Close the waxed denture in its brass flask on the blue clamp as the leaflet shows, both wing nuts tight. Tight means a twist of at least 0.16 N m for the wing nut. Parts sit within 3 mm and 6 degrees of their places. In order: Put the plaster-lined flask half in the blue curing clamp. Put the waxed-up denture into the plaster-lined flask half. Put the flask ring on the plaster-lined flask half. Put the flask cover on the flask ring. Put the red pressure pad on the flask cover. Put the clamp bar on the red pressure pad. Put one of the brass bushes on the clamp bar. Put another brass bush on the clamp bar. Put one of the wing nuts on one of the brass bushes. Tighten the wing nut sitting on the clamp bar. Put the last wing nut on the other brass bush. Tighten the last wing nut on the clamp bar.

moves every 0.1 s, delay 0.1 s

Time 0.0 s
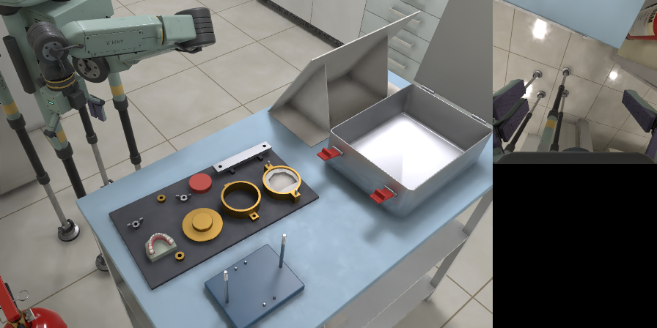C546 R399683453500600500447500415120e468644508

hold
B504498500
B513493500
B526486500
B538479500
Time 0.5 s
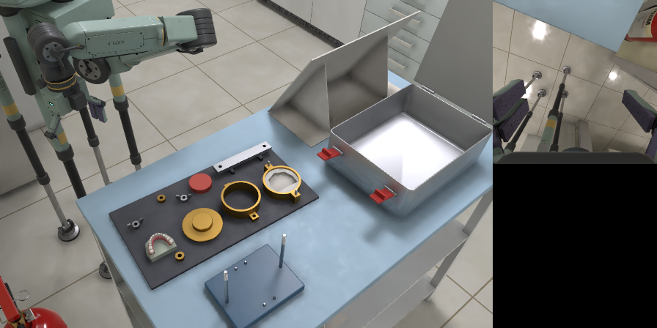C546 R401683450500600500447500415120e469644505

B546475500
B550473500
B551473500
B548474500
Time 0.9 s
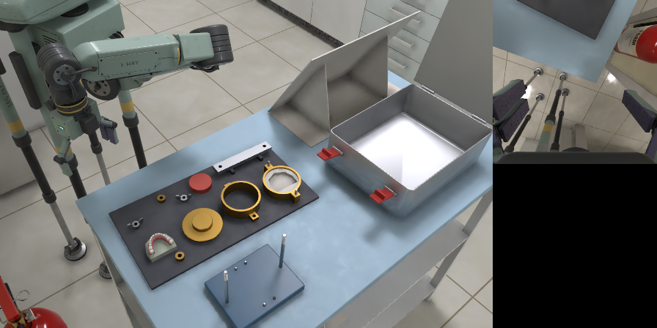C546 R412683430500600500447500415120e480644487

B542478500
B532483500
B521489500
B508495500
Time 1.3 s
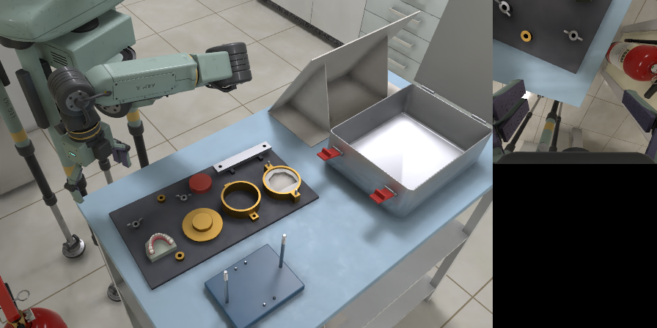C546 R422684413500600500447500415120e491644468

hold
hold
hold
hold
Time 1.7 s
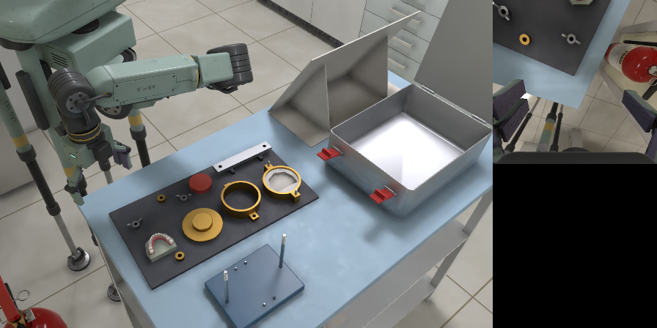C546 R422683412500600500447500415120e492644466

hold
hold
R510501502500500500492
R521503505
R533504509500499500500
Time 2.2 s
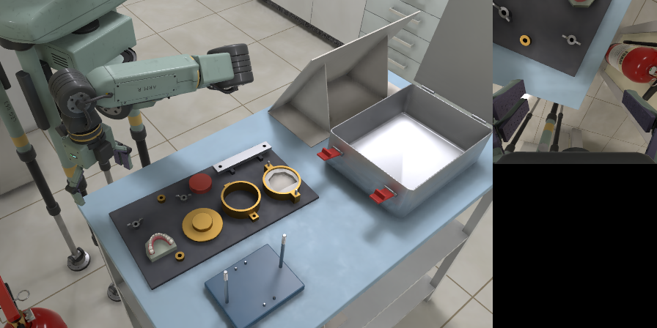C546 R424684412500600500447500415119e492644467

R541505511500498500500
R546506512500498500500e514518537
R549507512500498500500e508506545
R549506512500498499500e504501546
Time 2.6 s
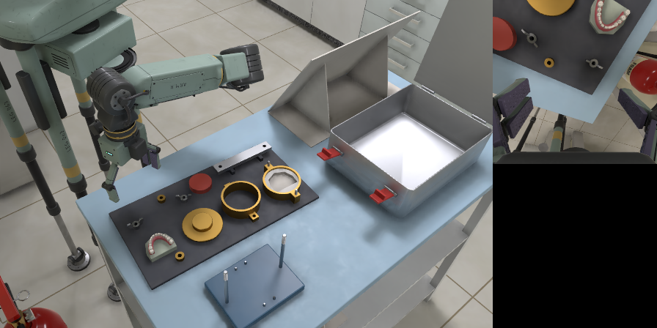C546 R441686417499600500449499414112e499652481

R548506512500498499500e499497545
R548507512501497499500e499501539
R550506513501497499500e497500537
R549506512500498500500e495498535
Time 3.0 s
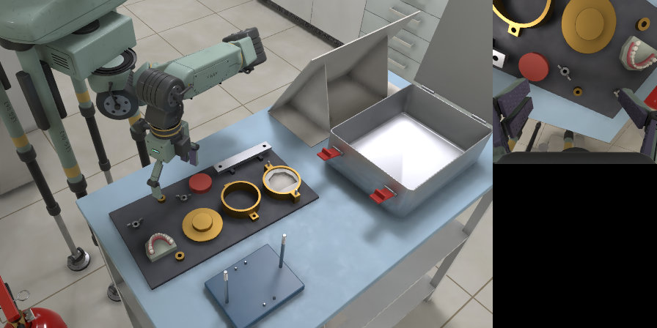C546 R463689422500600500452500412112e500653500

R549506512500497499500e496503529
R549507512500497499500e497506523
R549507512500497499500e493497524
R549507512e493495519
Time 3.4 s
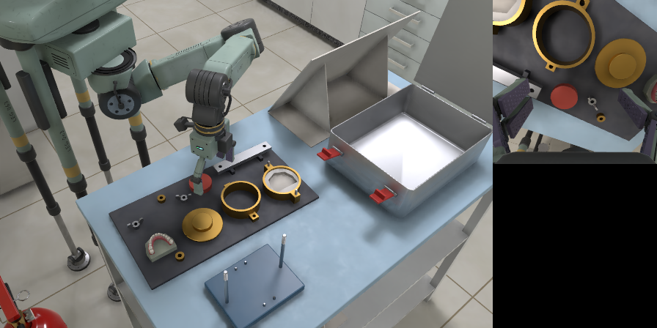C546 R484692427499600500455500411112e498654513

R549506512500498499500
R548507511500498499500
R547507511500498499500
R541507510500498499500
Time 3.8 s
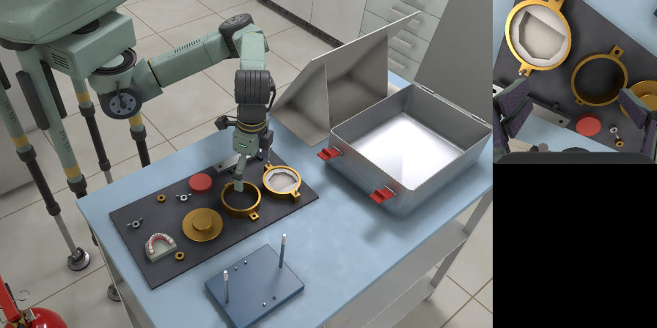C546 R506695433500600500458500409112e497655520

R534506508
R526506506500499499500
R518505504e498496502
R509503502e498493500
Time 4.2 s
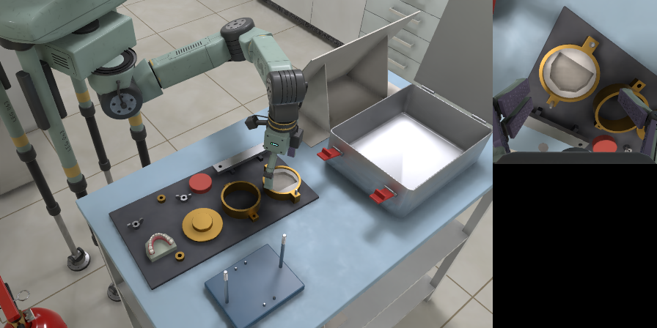C546 R522697437500600500460500408112e498659521

R502500500
hold
hold
R499508500
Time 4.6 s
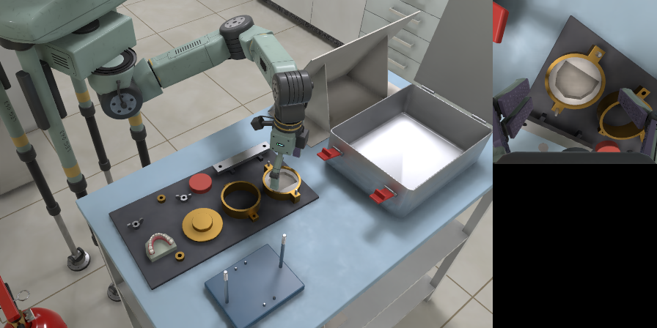C546 R524698437500600500460500408112e497657521

R499518500
R500523500
R500522500
R500518500
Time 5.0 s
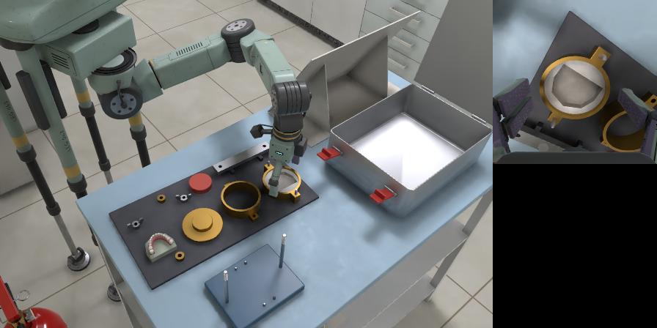C546 R524706437500600500460500408112e498660522

R499513500
R500506500
hold
hold
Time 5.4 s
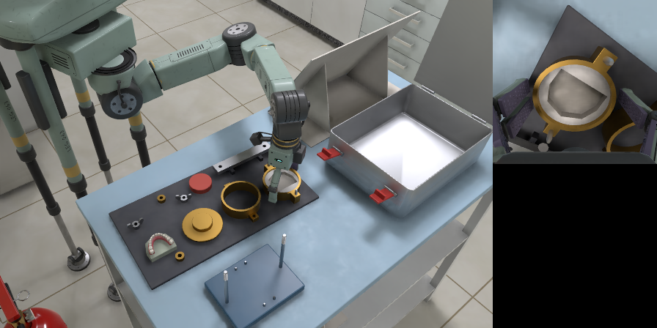C546 R524710437500600500460500408112e498663523

R500500500500500500469
hold
hold
hold
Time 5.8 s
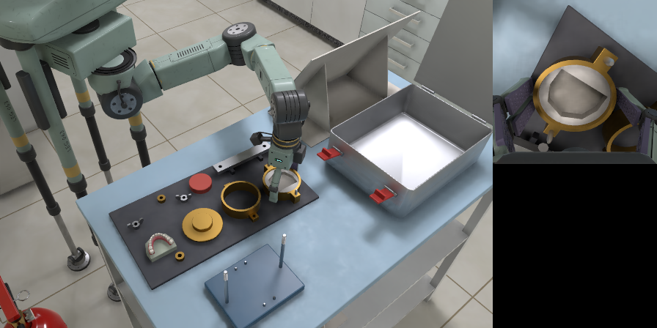C546 R524710437500600500460500408101e498663523

hold
hold
hold
hold
R500490500
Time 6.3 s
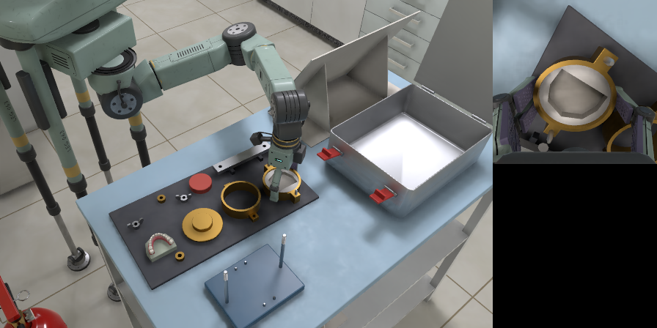C546 R524710437500600500460500408094e498663523

R500478499
R499463497
R498452494
R497450486500499500500
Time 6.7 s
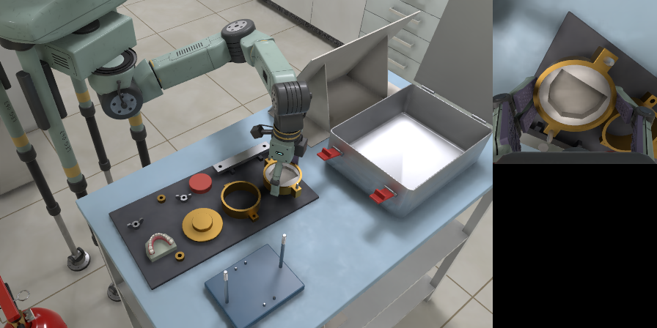C546 R524702437500600500460500408094e497659521

R494455478
R492461468
R490467462
R489473457500499499500
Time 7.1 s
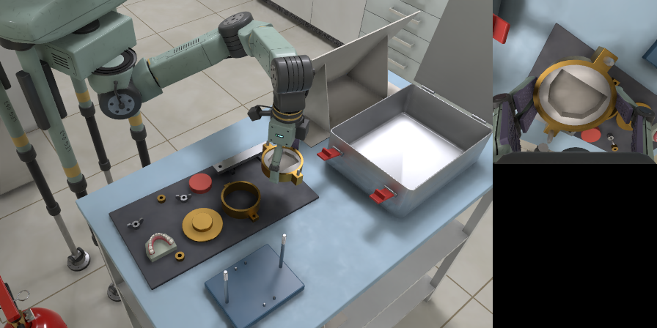C546 R521683427500600500461500408094e497649510

R488479455
R487483452
R488488451499499500500
R488491451
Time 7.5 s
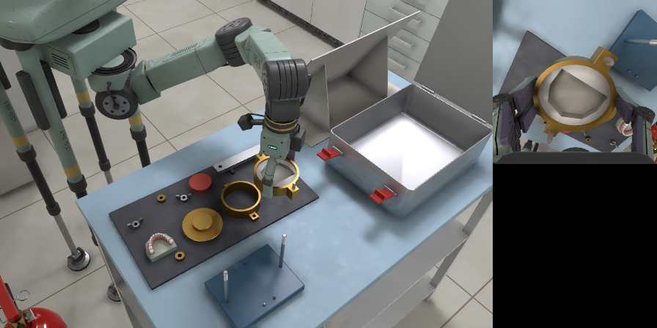C546 R516673408500600501462501408094e496643490

R487494450
R487496450500499499500
R488498451
R489503455
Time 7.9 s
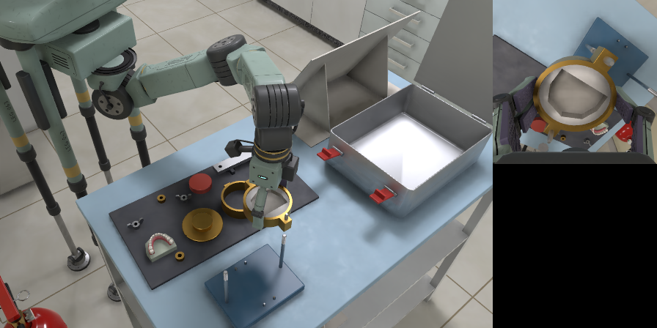C546 R511671386499600501463500407094e491642468

R490510462
R493519472
R497527483
R499536493
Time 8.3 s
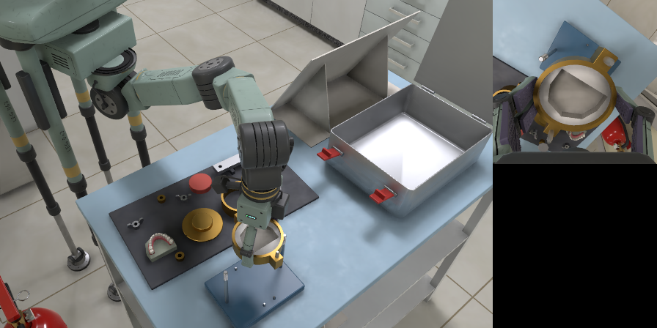C546 R506676369500600501464501407094e485645451

R500542499
R501541501
R500535501
R499526500
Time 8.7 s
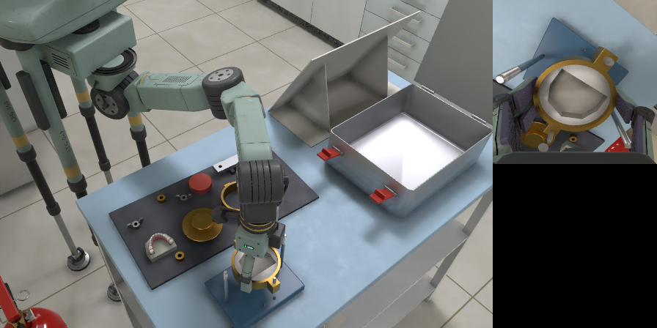C546 R506694367500600500464500407094e490653453

R500518501
R500508501
hold
hold
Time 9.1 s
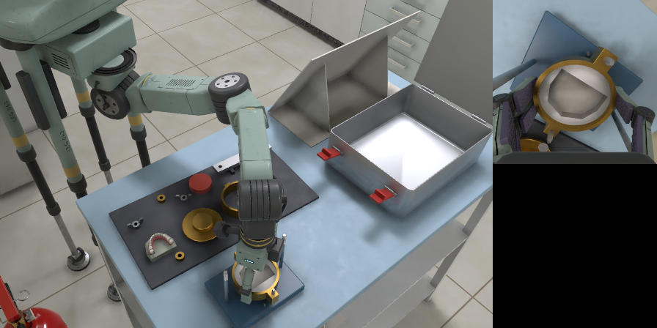C546 R506703367500600500464500407094e493658455

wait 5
R499499501
R499501501
R499502501499499500500
R500502501
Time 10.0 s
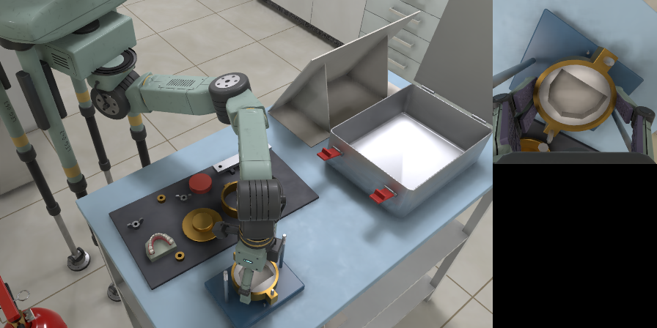C546 R506704367500600500463500407094e493658455

R500502500500500500500
R500503500
R500503500
R500502500
